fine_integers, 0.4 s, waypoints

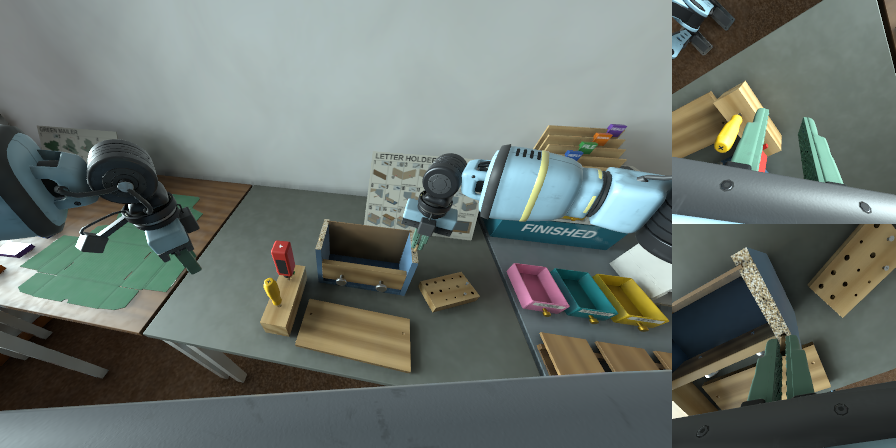R 497 -240 971, 0 0 -100, -44 -90 0, 6. L 412 277 1048, 0 0 -100, 82 58 0, 30. Base. Head -3 45. Camera 124 -4 1423, 71 -4 -70, -5 -100 0
49692,-24042,97088,-30610,7010,-34,623,41169,27681,104831,-14417,-27873,-20,3049,0,0,0,-519,7782

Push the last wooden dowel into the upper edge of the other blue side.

49654,-24078,96088,-30604,7013,-44,0,41166,27679,104831,-14417,-27872,-20,3049,2,3,-1,-516,7782
